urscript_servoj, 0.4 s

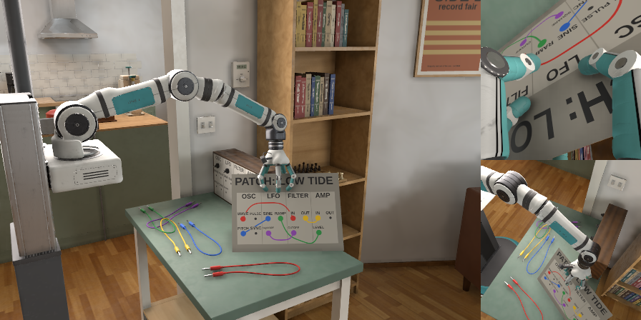R joints 4 68 51 -11 66 -62, 755 -93 210, -8 -17 -98, 45 87 -19, 81, tips 0 -48 147, 42 -14 146, 29 40 147, -29 38 146, -42 -16 146. Torso joints 796. Base. Camera -113 -1311 735, 48 83 -27, 86 -50 -1
servoj([0.0705, 1.1865, 0.8849, -0.1949, 1.1476, -1.0791])
rq_move(125)
set_thumb([0.000, -0.048, 0.147])
set_index([0.042, -0.014, 0.146])
set_middle([0.029, 0.040, 0.147])
set_ring([-0.029, 0.038, 0.146])
set_little([-0.042, -0.016, 0.146])
set_torso([0.796])
set_base([0.000, 0.000, 0.0000])

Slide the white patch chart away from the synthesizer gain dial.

servoj([0.0607, 1.1220, 1.0133, -0.2062, 1.0480, -1.2777])
rq_move(149)
set_index([0.051, -0.005, 0.147])
set_middle([0.024, 0.018, 0.141])
set_ring([-0.026, 0.027, 0.145])
set_little([-0.052, 0.005, 0.144])
set_base([0.000, 0.000, 0.0004])
